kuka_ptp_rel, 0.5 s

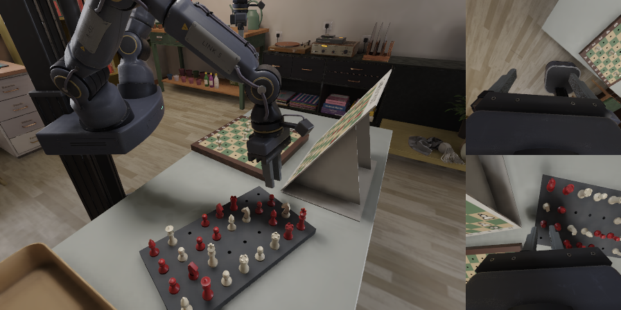R joints 14 45 -10 75 -20 45 27, 572 -417 100, 14 -10 -99, -60 -80 0, 24. L joints 1 24 -3 79 -19 76 0, 504 308 289, 0 0 -100, 0 -100 0, 110. Torso joints 508. Base. Camera 492 -877 468, -3 84 -55, 100 2 -2

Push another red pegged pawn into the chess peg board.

R: PTP_REL {A1 1.25, A2 5.21, A3 -0.65, A4 0.28, A5 -0.19, A6 -5.73, A7 0.83}
